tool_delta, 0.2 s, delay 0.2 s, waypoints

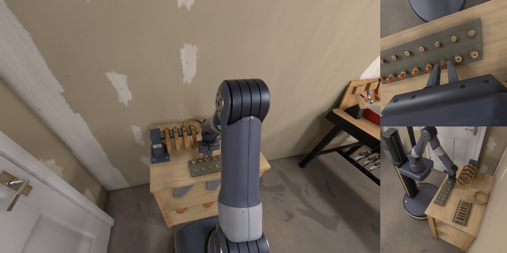R 96 663 464, 2 100 -4, -98 1 -22, 19. Base. Head -10 43. Camera 711, 0 68 73, 100 0 0

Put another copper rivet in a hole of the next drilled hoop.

R500500500500500500481 B500500500 E498500
